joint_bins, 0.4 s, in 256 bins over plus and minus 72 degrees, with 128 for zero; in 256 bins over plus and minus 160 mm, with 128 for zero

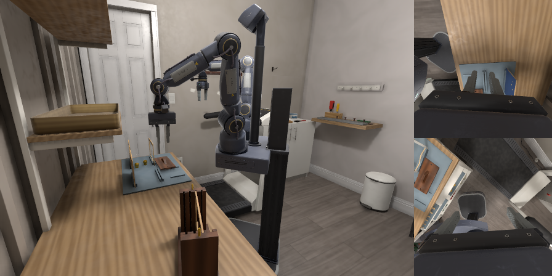R joints -1 5 15 93 -21 87 18, 388 -219 395, 0 0 -100, 0 -100 0, 110. L joints 36 0 3 111 -20 60 103, 304 431 253, 0 0 -100, 79 61 0, 28. Torso joints 585. Base. Camera -165 1108 471, 35 -90 -25, -93 -36 0

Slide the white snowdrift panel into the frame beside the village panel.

128 128 128 128 128 128 128 255 111 140 141 121 121 133 164 64 128 128 128 128
